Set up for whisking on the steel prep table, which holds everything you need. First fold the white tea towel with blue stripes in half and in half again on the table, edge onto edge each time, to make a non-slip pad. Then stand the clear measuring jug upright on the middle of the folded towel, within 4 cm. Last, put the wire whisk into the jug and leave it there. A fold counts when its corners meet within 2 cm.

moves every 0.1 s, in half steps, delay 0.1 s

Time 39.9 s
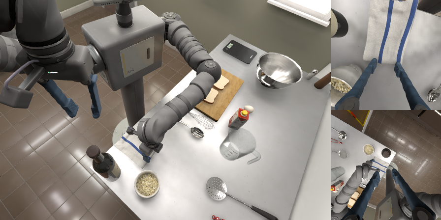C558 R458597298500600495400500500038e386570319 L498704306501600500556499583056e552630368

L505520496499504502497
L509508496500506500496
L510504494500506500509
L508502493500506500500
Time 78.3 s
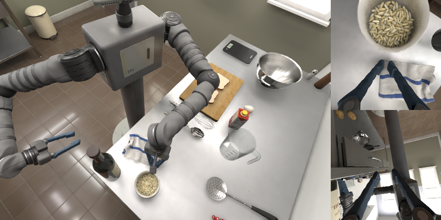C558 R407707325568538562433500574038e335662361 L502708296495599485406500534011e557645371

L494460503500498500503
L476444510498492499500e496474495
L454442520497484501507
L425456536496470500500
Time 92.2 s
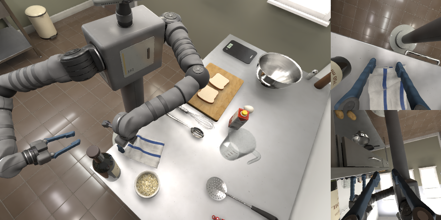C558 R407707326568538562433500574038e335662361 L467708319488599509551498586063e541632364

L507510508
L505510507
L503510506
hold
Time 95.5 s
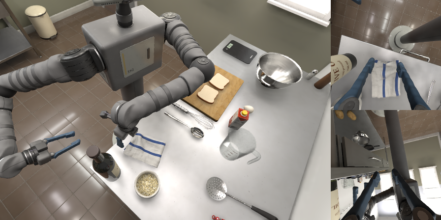C558 R407707325568538562433500574038e335662361 L469693322488599509551499586071e544623365

hold
L500520504500500500497
L498540508500500500494
L498560512
L498570512503500499500
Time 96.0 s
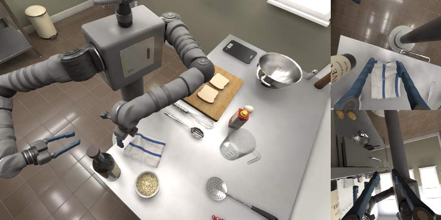C558 R407707325568538562433500574038e335662361 L468696322488599509551499586071e544626365

L502562508
L507550504
L509538500
L507530499
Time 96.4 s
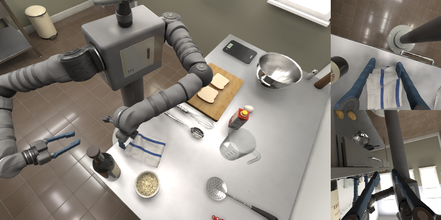C558 R407707325568538562433500574038e335662361 L469705324488599510551497586065e544631365

L503520499
hold
hold
hold
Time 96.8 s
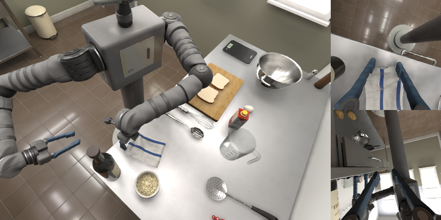C558 R407707326568538562433500574038e335662361 L469708323488599510551498586065e545631365

L501510498500500500507
L500510500500500500514
L502510501
L504510505
L505508507
L506508510
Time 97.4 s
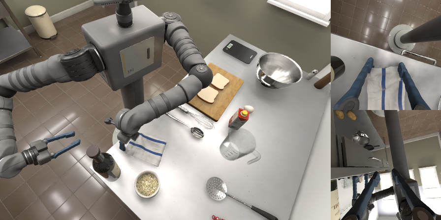C558 R407707326568538562433500574038e335662361 L470708324488599510550497586079e545631365

hold
hold
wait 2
L501502503
L501496503
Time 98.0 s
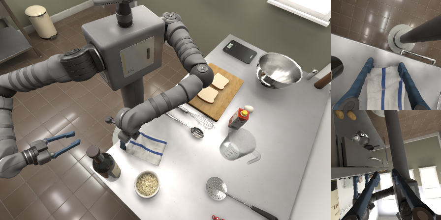C558 R407707325568538562433500574038e335662361 L470708324488599510551497586079e546631365

L498486503
L494474503
L488460498
L483452493
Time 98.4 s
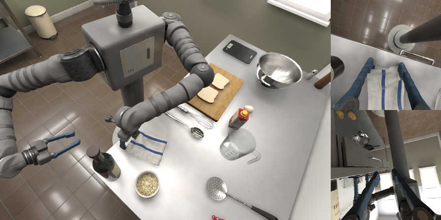C558 R407707325568538562433500574038e335662361 L469705325488599510550498586079e545629365

L481450489
L481454489e481480496
L486466492
hold
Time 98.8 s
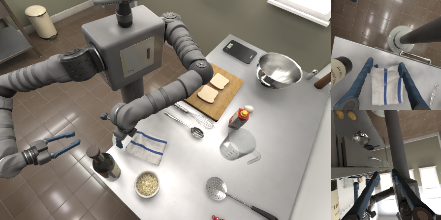C558 R407707325568538562433500574038e335662361 L466697323488599510551498586079e543626365

hold
hold
hold
hold
L508522507500506500483
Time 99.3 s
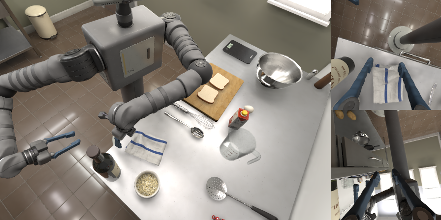C558 R407707325568538562433500574038e335662361 L466696323488599510550498586079e542625365

L516542512500514500477
L521554512
L518552508500508500476
L514538503500494500500
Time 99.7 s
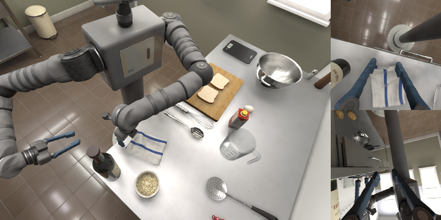C558 R407707325568538562433500574038e335662361 L469703325489599510555498583055e544629365

L509522500500482500500
L508512498500474500500
L506508497500474500500
L505512496
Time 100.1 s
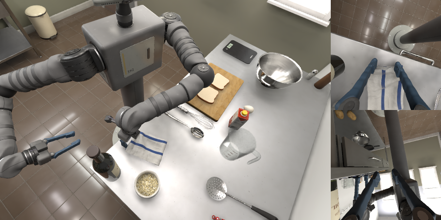C558 R407707325568538562433500574038e335662361 L470706324487599509546498589055e546631366

L504518497500490500500
L501518498
L500512500
hold
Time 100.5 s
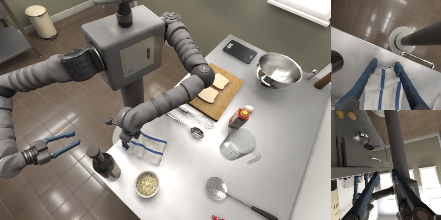C558 R407707326568538562433500574038e335662361 L470707324487599508542498591055e547632366

hold
L502510501500496500505
L501510503503494499511
L503510504
L502510505
L502510508
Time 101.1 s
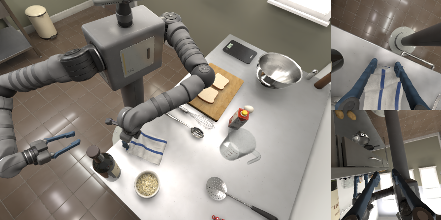C558 R407707326568538562433500574038e335662361 L470707324487599508540498592055e547632366

L503510511500498500500
hold
hold
hold
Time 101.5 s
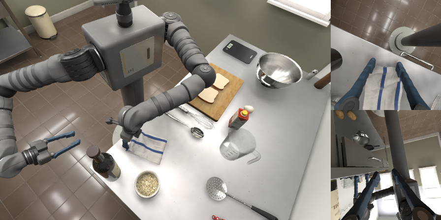C558 R407707326568538562433500574038e335662361 L471707325487599507539499592065e548632366

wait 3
L502510505503502499508
hold
L502510508
L503510511502500501500
hold
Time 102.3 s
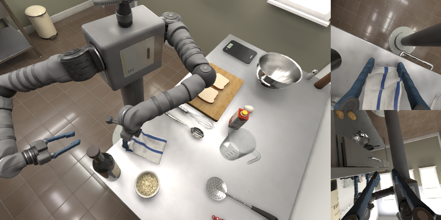C558 R407707326568538562433500574038e335662361 L471707326487599507540498592073e549632366

hold
hold
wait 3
L501508503496500503500
L501504503491502504500
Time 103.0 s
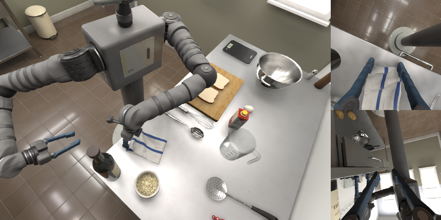C558 R407707325568538562433500574038e335662361 L471707326487599507540499592073e550632367

L500502504487502507500
L500500504487502507500
L500500504486502508500
L499498502487504507500
